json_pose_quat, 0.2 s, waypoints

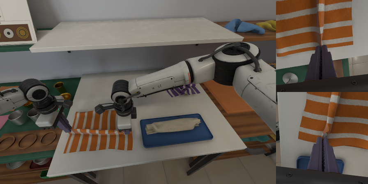R 416 -8 848, 0 0 -100, 100 -9 0, 2. L 474 269 847, 0 0 -100, -100 8 0, 2. Base. Head -10 45. Camera 150 -14 1367, 70 -12 -71, -17 -99 0
{"right": {"position": [0.416, -0.008, 0.848], "rotation": [0.001, -0.737, -0.676, 0.000], "gripper": 0.002}, "left": {"position": [0.474, 0.269, 0.847], "rotation": [0.001, -0.678, 0.735, 0.002], "gripper": 0.002}, "base": [0.000, 0.000, 0.000], "head": [-0.173, 0.785]}

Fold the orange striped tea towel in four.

{"right": {"position": [0.416, -0.008, 0.849], "gripper": 0.042}, "left": {"gripper": 0.042}, "head": [-0.172, 0.786]}
